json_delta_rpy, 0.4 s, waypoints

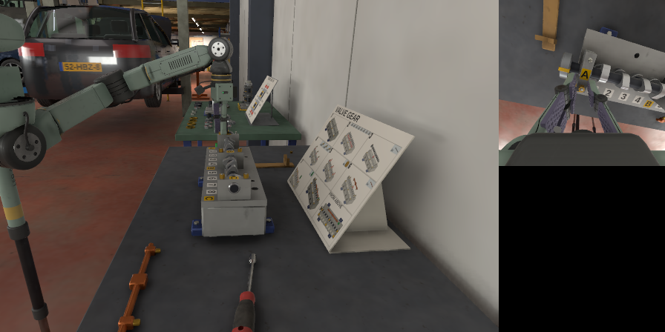R 727 273 178, 1 0 -100, 26 -96 0, 19. Base. Camera 729 -797 418, 8 94 -33, 100 -8 2

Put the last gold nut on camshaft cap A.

{"arm": {"position": {"x": 15.3, "y": -4.1, "z": 24.6}}, "base": {"forward": 0.0, "left": -0.1, "turn_left": 0.0}}
